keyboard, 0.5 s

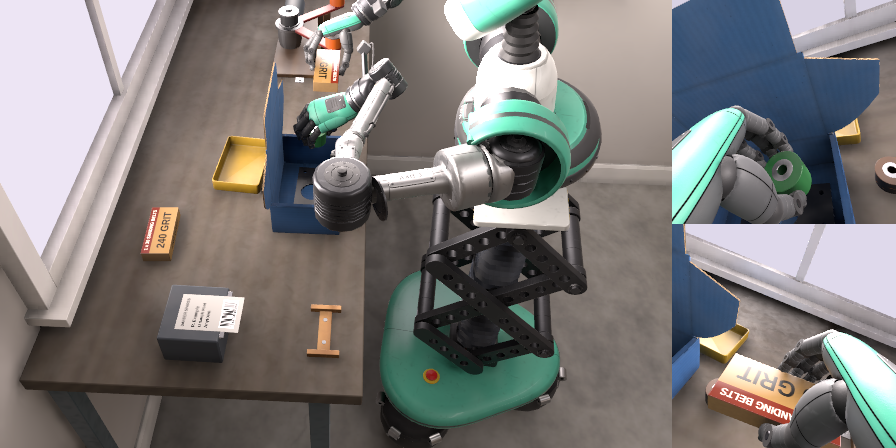R -15 892 1293, -18 92 -33, -98 -17 7, 53, tips 15 11 125, 21 79 125, 4 79 125, -13 80 121, -27 81 109. L -36 913 1083, -22 94 25, 95 15 26, 37, tips 15 -20 124, 21 -71 125, 4 -72 126, -12 -65 122, -27 -66 109. Base. Camera 1905, 1 75 66, 100 -1 0

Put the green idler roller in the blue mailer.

R> x15 thumb 1 0 -1 middle 1 -1 -1 ring 0 1 1 little -1 0 0 L> a10 f62 w11 x15
